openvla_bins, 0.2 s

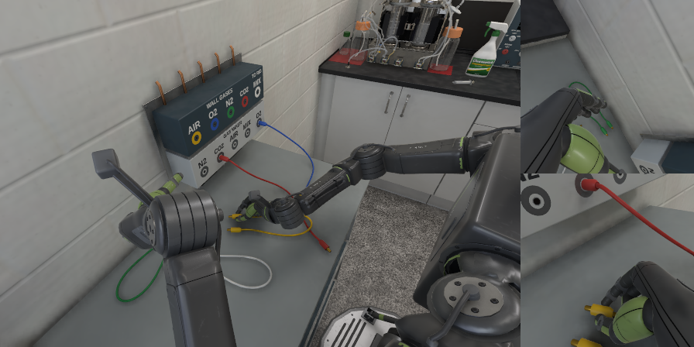R -69 135 862, -69 55 48, 0 -66 75, 3, tips 15 35 124, 16 61 125, 6 45 63, -10 43 56, -22 42 51. L -193 47 489, -11 -33 94, 74 -65 -15, 96, tips 15 12 123, 21 -106 124, 4 -106 125, -13 -107 122, -28 -104 102. Base. Camera 694, -4 -75 -66

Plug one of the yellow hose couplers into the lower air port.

128 121 121 128 128 128 0 129 128 128 128 128 128 128 128 128 128 128 128 128 128 128 128 128 128 128 128 128 255 128 128 128 128 128 128 128 128 128 128 128 128 128 128 128 128 128 128
